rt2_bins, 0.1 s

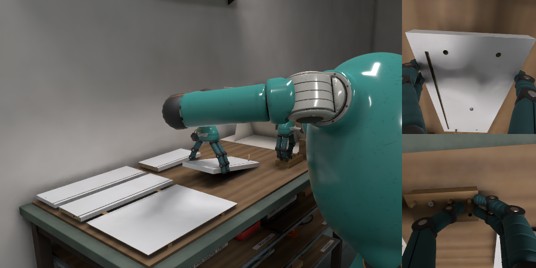R 388 -184 51, -1 0 -100, -10 100 0, 13, tips 0 -16 145, 12 15 147, -12 14 146. L 504 128 68, 0 1 -100, 99 12 0, 126, tips 0 78 144, 12 -77 145, -12 -76 145. Base. Camera -387 979 480, 71 -66 -24, -68 -73 -3

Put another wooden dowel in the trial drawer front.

0 128 128 128 128 128 128 243 128 130 128 128 126 128 128 126 128 128 128 128 128 128 128 7 128 128 128 128 128 128 128 128 128 128 128 128
